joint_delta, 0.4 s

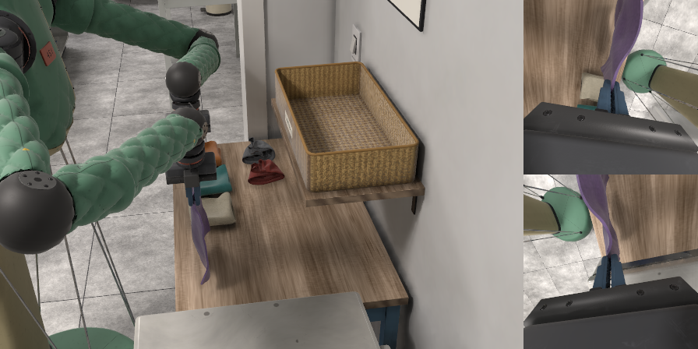R joints 80 75 -101 141 76 -70 -24, 468 -286 1052, 0 18 -98, 100 1 0, 4. L joints 60 25 -82 130 64 -95 11, 467 -86 1049, 0 -14 -99, -100 -1 0, 3. Torso joints 856. Base. Camera 495 -1550 1871, 9 85 -52, 99 -12 -3

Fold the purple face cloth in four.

R488503491501485498499496 L495498484499495503507502 B500500500
